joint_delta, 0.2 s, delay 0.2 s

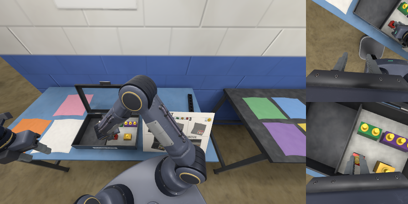R joints -45 56 1 102 -61 35 95, 424 99 88, 38 1 -93, 2 -100 0, 12. L joints 16 -9 10 107 -19 80 -3, 316 323 330, 0 0 -100, 1 -100 0, 50. Torso joints 590. Base. Head -24 49. Camera 43 -30 751, 60 -27 -75, -41 -91 0

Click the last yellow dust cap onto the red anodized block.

R498503497501497496505488 B500500500
